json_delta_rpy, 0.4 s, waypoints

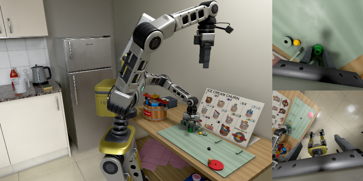R 392 -100 575, 0 0 -100, 0 -100 0, 110. L 408 322 30, 0 0 -100, -97 26 0, 36. Base. Camera 256 -942 712, -18 94 -30, 98 18 -2

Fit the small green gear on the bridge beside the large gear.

{"left": {"grip": 0.00}, "base": {"forward": 0.0, "left": -0.1, "turn_left": 0.0}}
